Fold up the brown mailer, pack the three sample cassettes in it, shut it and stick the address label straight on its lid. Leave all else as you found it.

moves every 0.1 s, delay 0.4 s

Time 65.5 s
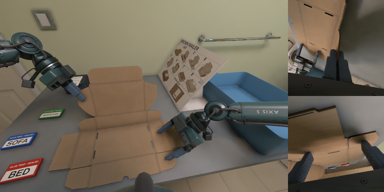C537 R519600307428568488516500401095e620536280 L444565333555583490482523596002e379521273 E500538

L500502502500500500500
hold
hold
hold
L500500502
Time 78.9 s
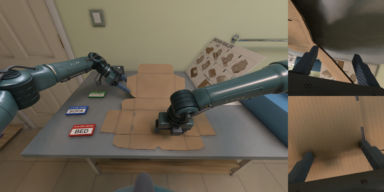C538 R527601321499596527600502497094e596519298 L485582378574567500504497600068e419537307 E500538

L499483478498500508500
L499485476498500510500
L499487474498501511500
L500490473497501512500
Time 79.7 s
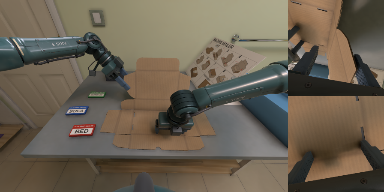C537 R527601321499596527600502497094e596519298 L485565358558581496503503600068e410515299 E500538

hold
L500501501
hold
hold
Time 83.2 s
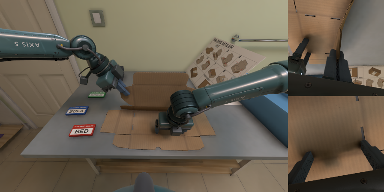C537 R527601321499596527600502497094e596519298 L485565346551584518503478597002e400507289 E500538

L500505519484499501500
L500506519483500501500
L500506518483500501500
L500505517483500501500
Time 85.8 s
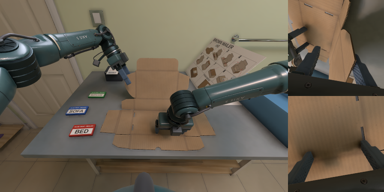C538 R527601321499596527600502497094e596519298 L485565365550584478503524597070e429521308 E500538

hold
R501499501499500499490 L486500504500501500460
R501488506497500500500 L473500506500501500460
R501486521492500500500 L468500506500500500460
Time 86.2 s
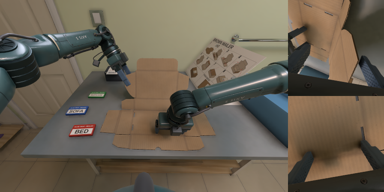C538 R527601321499596527600502497094e596519298 L485565365550584478503524597106e429521308 E500538

R503492532487500499500 L471502503500500498460
R504498534485500499500 L480514496503500493460e467503491
R503499533485500499500 L487526487506499487460
R502502523490500500500 L490531480507498484460
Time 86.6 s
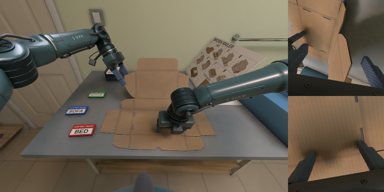C538 R527598323499597523600502497084e596518297 L478565366550584478503524597096e426522307 E500538

R501509511496500500500 L491535477508498481460
R501513503 L492535478509499480460
R500514501 L492534483508499481460
R500514500 L496528496505499484463
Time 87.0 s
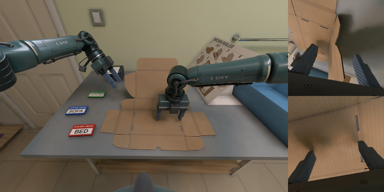C538 R529597337500600502600500497084e591522301 L469572363561578483505517598060e407526300 E500538

R501514500 L500521511502500488500
R501515500 L503517524500501492500
R501515500 L505515530499502493500
L504510524499501495500
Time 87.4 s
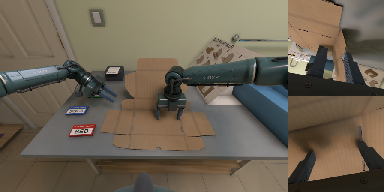C538 R529602339500600500600500497084e590525302 L465587355581559494506503600024e392541291 E500538

L502505511499500498500
hold
hold
hold
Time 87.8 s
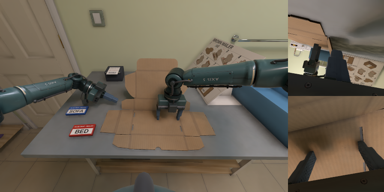C537 R529602340498600501600502497084e591525303 L467594365588548492508502600000e403550299 E500538

hold
Le499509498
L501501502e500516497
Le501516498
Le501514497
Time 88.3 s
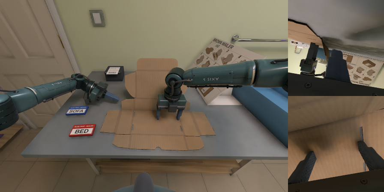C537 R529602340498600501600502497084e591525303 L467594367588547492508502600000e404550300 E500538

Le502514498
Le503515498
Le504515498
Le504514497
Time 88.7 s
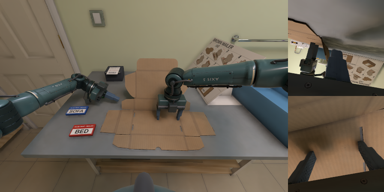C537 R529602340498600501600502497084e591525303 L467594367588547492508502600000e404557299 E500538

Le506515498
L508502502499501500500e511513501
L525503504499502500500e519508508
L529505498499502501500e512506504
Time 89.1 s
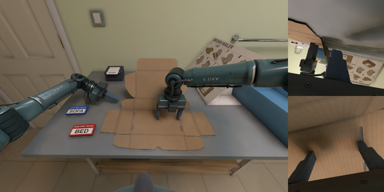C537 R529602340498600501600502497084e591525303 L467594367588547492507502600000e405563298 E500538

L517506484
L504504473500498502500
L501497469501496504500
L506493471502494506500
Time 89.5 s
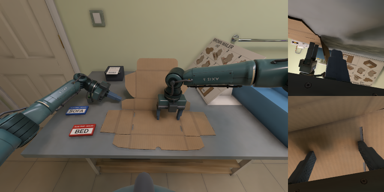C537 R529602340498600501600502497084e591525303 L474594367588547490510503600000e411568299 E500538

L514494474502492507500
L518497479501489508500
L518501487501487509500
L516502493501486509500
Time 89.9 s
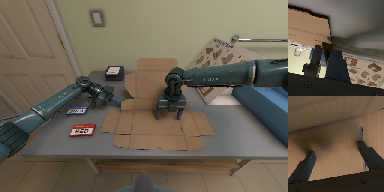C537 R529602340498600501600502497084e591525303 L477594355585552495505502600000e397570289 E500538

L514503497501485509500
L514504499502484509500
L514504501502485509500
L514504502502485509500
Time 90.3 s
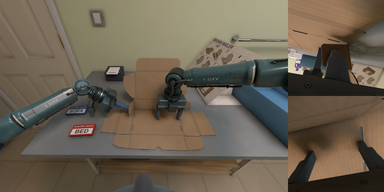C537 R529602340498600501600502497084e591525303 L484593347577563512487498599000e392566286 E500538

L513504504503484509500
L513505506503484509500
L513506508501484508500
L512506511501486507500
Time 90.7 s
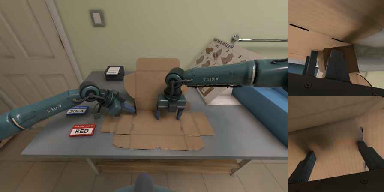C537 R529602340498600501600502497084e591525303 L491594346562572530465491593000e394563290 E500538

L512507515501490506500
L510507514501494504500
hold
L497500499500503498500
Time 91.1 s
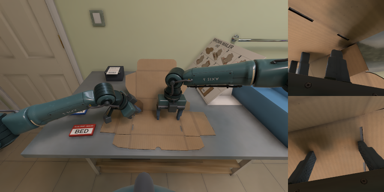C537 R529602340498600501600502497084e591525303 L496596348543578546445483582000e405563297 E500538

L488496491499511494500
L481495487497517490500
L481495488496520489500
L482495494496520489500
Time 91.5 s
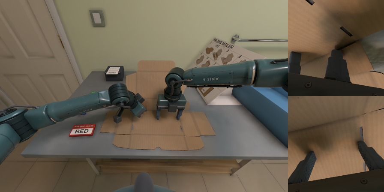C537 R529602340498600501600502497084e591525303 L499597352536579550440479577000e408564299 E500538

L481496499495519489500
L478497505496519490500
L474497511498520492500
L476497511498517494500
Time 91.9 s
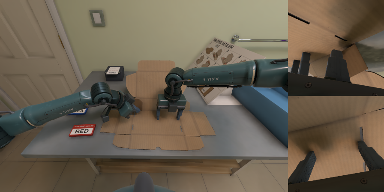C537 R529602340498600501600502497084e591525303 L492594346558574535460489591000e394563290 E500538

L488498506499509497500
hold
hold
hold
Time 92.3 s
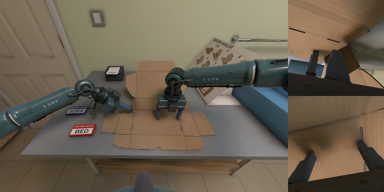C537 R529602340498600501600502497084e591525303 L481592349574566512486497599000e391564286 E500538

hold
L501502502
hold
L500502502
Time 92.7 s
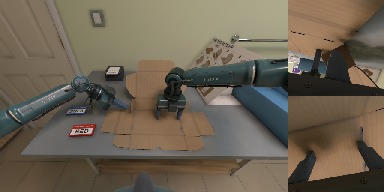C537 R529602340498600501600502497084e591525303 L480591349576565508491498600000e392564287 E500538

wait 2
L498502479499504507500
L496502457498507514500
L496501451498507517500
L500502452498506518500
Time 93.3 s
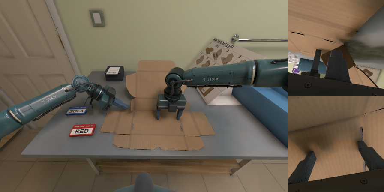C537 R529602340498600501600502497084e591525303 L480592349576565508491497600000e392564287 E500538

L507503454498504519500
L512504456499502520500
L517504457500501521500
L519504458500500521500
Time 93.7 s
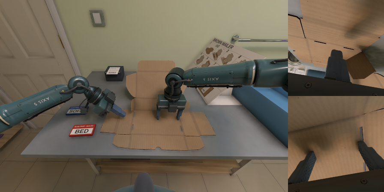C537 R529602340498600501600502497084e591525303 L479592331561579501500498600000e387558285 E500538

L521504462500500521500
L523505468500499520500
L528508477500496518500
L530511488500495515500
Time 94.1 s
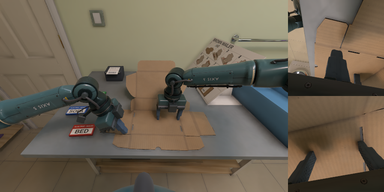C537 R529602340498600501600502497084e591525303 L485593311534594499503500600000e397553295 E500538

L521513495499497509500e538496513
L508514499499499503500e514502503
L501514501
L500513501
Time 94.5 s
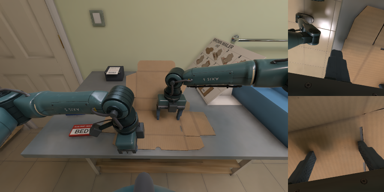C537 R529602340498600501600502497084e591525303 L496596298506600501500499600000e423550308 E500538

L500508502
L500505502
hold
hold
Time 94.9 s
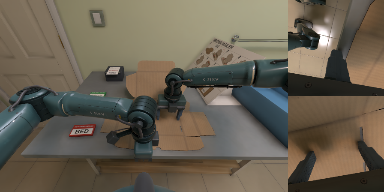C537 R529603340498600501600502497084e591525303 L500602297500600500498500600000e426552309 E500538

L500503503
L500501505
L500501510
L500501514
L500501511
hold
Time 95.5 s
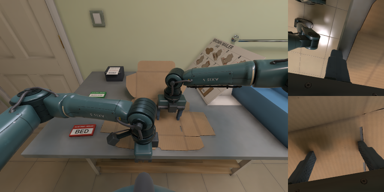C537 R529602340498600501600502497084e591525303 L500602297500600500498500600000e426552309 E500538

hold
L500500503500499499500
L500499504500499498500
L500497504502500496500
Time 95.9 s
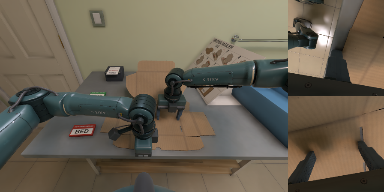C537 R529602340498600501600502497084e591525303 L500602300500600500498500600000e426552309 E500538

L500496504503500493500
L501496504503500491500
L501497505503500490500
L501497505503500489500
L501497505503500489500
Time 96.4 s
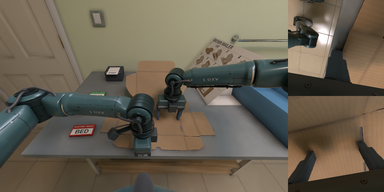C537 R529602340498600501600502497084e591525303 L500602301505600501498499600000e422552308 E500538

L501498505504501490500
L501498505505503491500
L501498504506507492500
L500497504507510493500
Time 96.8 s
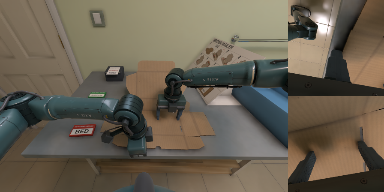C537 R529602340498600501600502497084e591525303 L500600301519598504498496600000e414555305 E500538

L500497504510512494500
L500496505512512496500
L500495506513510499500
L500495506513507500500
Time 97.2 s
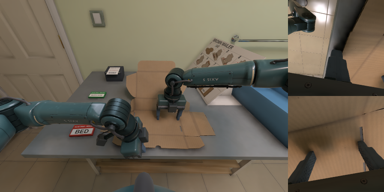C537 R529602340498600501600502496084e591525303 L500600301532594509505489599000e407556301 E500538

L501496505509504500500
L501497505
hold
hold
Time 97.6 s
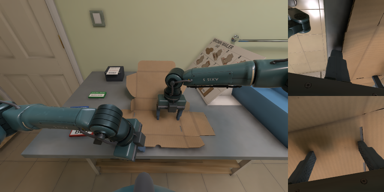C537 R529602340498600501600502496084e591525303 L500599302537591519520472594000e405556300 E500538

L501492511508501498500
L500486518514502496500
L497485524510499493500
L494488527504496492500
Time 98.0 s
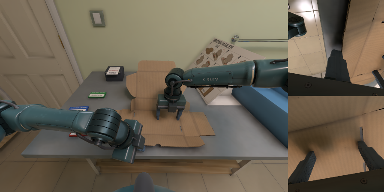C537 R529602340498600501600502496084e591525303 L500598302537590522523468592000e405555300 E500538

L494492527497493491500
L496494525492491490500
L497497524489492491500
L498499525488495493500
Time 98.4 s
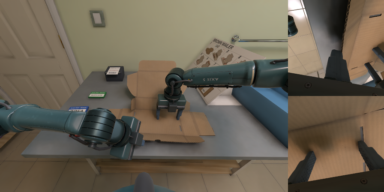C537 R528602341498600501600502495084e590525303 L499593308544584533520455587000e399554296 E500538

L498503527487498495500
L498508526486499496500
L499512521489500497500
L499515514493500499500
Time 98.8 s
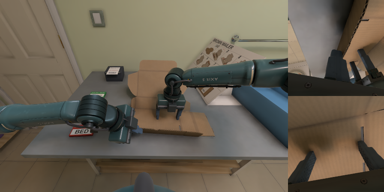C537 R528602341498600502600502495084e590525303 L497590316552581527506466594000e395555293 E500538

L499518509496499500500
L499518506497499501500
L498516503
hold
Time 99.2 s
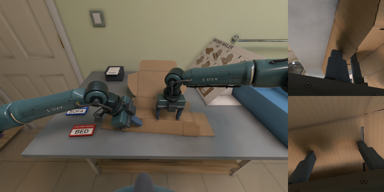C537 R528602340498600501600502495084e590525303 L497593326557581512504483598000e396557293 E500538

L498514501
hold
hold
hold
